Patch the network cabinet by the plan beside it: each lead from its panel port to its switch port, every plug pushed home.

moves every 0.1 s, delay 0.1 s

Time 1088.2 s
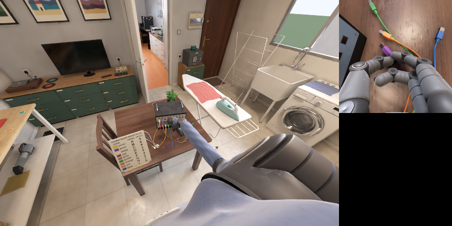C543 R529743436544587521535505407000t500484667i515497668m485475619e575680321

R488502499
R492502498
R496502498
hold
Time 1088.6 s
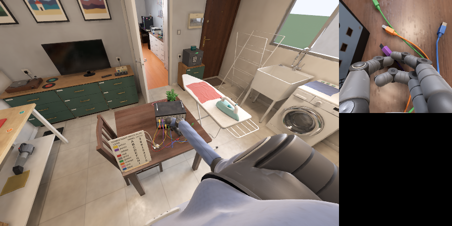C543 R526743436544587521535505407000t500484667i515497668m485475619e574680322

hold
Rt500484503i500517508
Rt500487501
Rt500489499i500517508
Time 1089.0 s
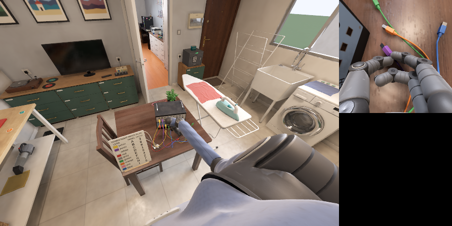C543 R526744436544587521535505407000t500478667i515507673m485475619e574680322

Rt500490498i500516506
Rt500490498i500510505
Rt500491499i500510505
Rt500499503i500511505
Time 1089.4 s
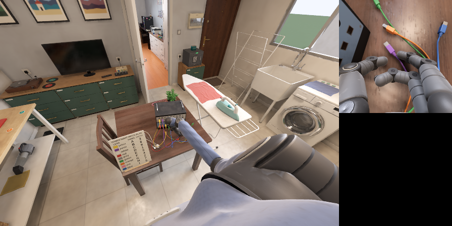C543 R526744436544587521536504407004t500467665i515513676m485475619e574680322

Rt500503504i500512505
Ri500514505
Rt500504502i500515505
Rt500506501i500516505
